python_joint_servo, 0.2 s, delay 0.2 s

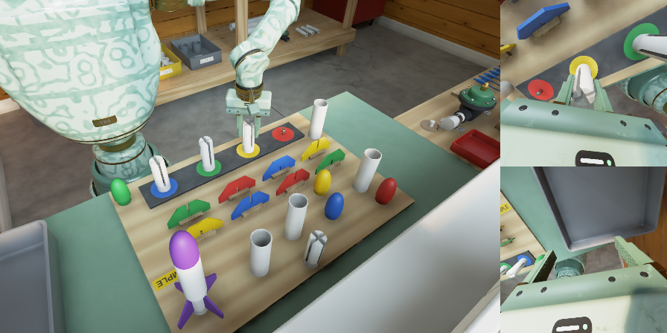R joints 115 51 -101 106 -114 108 -161, 478 -254 249, 0 0 -100, 0 -100 0, 110. L joints 83 84 -99 134 98 -88 48, 318 347 89, 0 0 -100, -51 -86 0, 33. Torso joints 306. Base. Camera 910 68 620, -63 30 -71, 43 90 1
right.servo_j([1.999, 0.897, -1.771, 1.848, -1.996, 1.877, -2.811])
right.gripper.move(0.110)
left.servo_j([1.457, 1.469, -1.730, 2.342, 1.706, -1.539, 0.833])
left.gripper.move(0.033)
torso.move(0.306)
base.move(0.000, 0.000, 0.000)

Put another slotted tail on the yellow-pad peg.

right.servo_j([2.000, 0.896, -1.771, 1.847, -1.996, 1.878, -2.811])
left.servo_j([1.454, 1.466, -1.732, 2.332, 1.711, -1.535, 0.823])
left.gripper.move(0.051)
